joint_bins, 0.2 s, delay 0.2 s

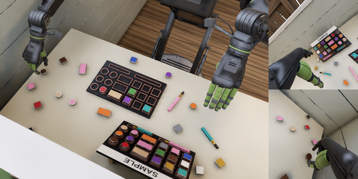R joints 57 61 -57 72 70 -51 8, 590 -454 44, 1 0 -100, 100 2 1, 24, tips 16 20 125, 15 74 125, 6 43 74, -10 40 66, -21 39 60. L joints 79 47 -44 102 61 -102 39, 529 261 293, 0 0 -100, -100 0 0, 96, tips 15 12 123, 21 -106 124, 4 -106 125, -13 -107 122, -28 -104 102. Torso joints 377. Base. Camera 1008 226 965, -47 -24 -85, -45 89 0

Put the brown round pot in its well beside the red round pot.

123 125 127 124 127 134 127 49 127 133 128 128 124 128 128 128 128 128 128 128 128 128 128 128 128 128 128 128 128 128 255 128 128 128 128 128 128 128 128 128 128 128 128 128 128 128 128 128 128 128
